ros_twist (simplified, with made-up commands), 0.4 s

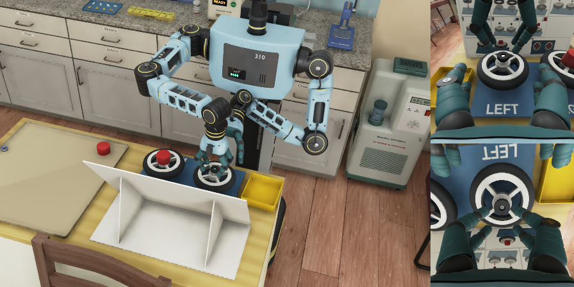R 479 -8 121, 0 0 -100, 6 100 0, 39, tips 19 -28 131, 19 27 131, -19 27 131, -19 -27 131. L 388 -5 108, 93 -1 -37, -1 -100 0, 112, tips 19 66 131, 19 -66 131, -19 -66 131, -19 66 131. Base. Camera 1495 290 1112, -73 -21 -64, -31 95 4

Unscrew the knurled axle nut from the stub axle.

right_twist: {linear: {x: 0.001, y: 0.001, z: -0.026}, angular: {x: 0.02, y: 0.00, z: 0.00}}
right_gripper: {position: 0.039}
right_thumb: {thumb_x: 0.000, thumb_y: 0.000, thumb_z: 0.000}
right_index: {index_x: 0.000, index_y: 0.000, index_z: 0.000}
right_middle: {middle_x: 0.000, middle_y: 0.000, middle_z: 0.000}
right_ring: {ring_x: 0.000, ring_y: 0.000, ring_z: 0.000}
left_twist: {linear: {x: 0.000, y: 0.000, z: 0.000}, angular: {x: 0.00, y: 0.00, z: 0.00}}
left_gripper: {position: 0.112}
left_thumb: {thumb_x: 0.000, thumb_y: 0.000, thumb_z: 0.000}
left_index: {index_x: 0.000, index_y: 0.000, index_z: 0.000}
left_middle: {middle_x: 0.000, middle_y: 0.000, middle_z: 0.000}
left_ring: {ring_x: 0.000, ring_y: 0.000, ring_z: 0.000}
cmd_vel: {linear: {x: 0.000, y: 0.000}, angular: {z: 0.000}}
